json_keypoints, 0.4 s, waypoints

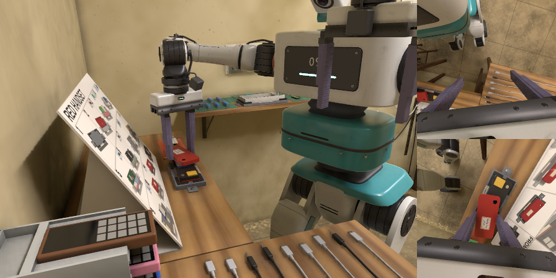R 412 -229 48, 1 0 -100, 100 -9 1, 53. L 293 179 219, 0 0 -100, 0 100 0, 128. Base. Camera 819 423 358, -58 -74 -34, -78 62 -4
{"right": {"points": [410.7, -229.1, 168.1, 375.3, -225.5, 47.8, 448.0, -232.3, 48.4]}, "left": {"points": [293.4, 178.7, 338.9, 293.4, 252.6, 218.8, 293.3, 104.6, 219.0]}, "base": [0.0, 0.0, 0.000]}

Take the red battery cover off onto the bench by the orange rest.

{"right": {"points": [368.4, -331.6, 167.3, 338.5, -343.1, 47.4, 397.6, -321.5, 47.1]}, "left": {"points": [293.3, 178.8, 339.1, 293.3, 252.7, 219.1, 293.2, 104.7, 219.2]}, "base": [-0.1, 0.0, 0.000]}
